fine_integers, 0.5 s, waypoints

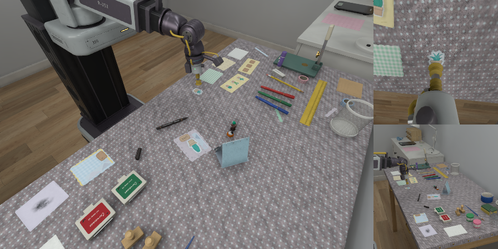R 583 111 40, 17 3 -99, 36 -93 3, 40. Camera 933 -381 490, -42 50 -76, 77 64 0
58293,11115,4018,-30745,-5810,-2714,4000

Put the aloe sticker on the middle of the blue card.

58334,11077,209,-30854,-5824,-464,0
